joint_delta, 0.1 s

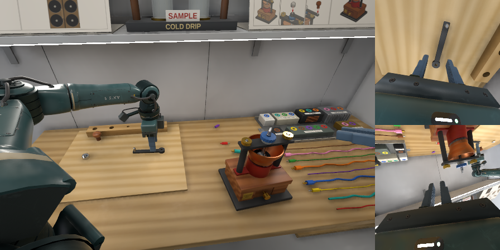R joints 81 48 -78 96 -61 34 -37, 560 -63 1009, 36 86 -37, -92 39 1, 14. L joints 88 72 -100 91 -90 79 147, 445 441 811, -1 0 -100, 79 62 -1, 45. Torso joints 311. Base. Head 35 35. Camera 102 50 1255, 67 46 -58, 57 -82 0

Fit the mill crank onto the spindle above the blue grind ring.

L491496498494498490498487 B500500500 E500500
